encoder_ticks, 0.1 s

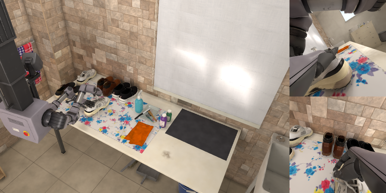R joints 40 -18 71 -12 -71 34, 700 -87 868, 9 38 -92, 94 -33 -5, 0, tips 14 42 125, 21 52 125, 5 44 67, -12 42 59, -27 39 53. L joints 38 -14 60 55 -92 -73, 551 -63 788, -14 -48 -87, -3 88 -48, 30, tips 56 -103 74, 30 -143 97, 5 -153 102, -20 -145 97, -44 -123 85. Torso joints 370. Base. Camera -801 -1124 2333, 73 25 -64, 35 -94 2
2506,1844,2850,1907,1235,2432,0,14,42,125,21,52,125,5,44,67,-12,42,59,-27,39,53,2479,1892,2726,2676,997,1212,30,56,-103,74,30,-143,97,5,-153,102,-20,-145,97,-44,-123,85,370,0,0,2048

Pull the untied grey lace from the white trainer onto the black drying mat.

2488,1836,2869,1890,1264,2423,19,15,23,124,23,71,125,5,44,73,-12,40,65,-27,38,59,2470,1891,2724,2645,995,1227,14,51,-105,74,27,-137,104,5,-153,103,-17,-132,110,-42,-120,88,369,0,0,2048
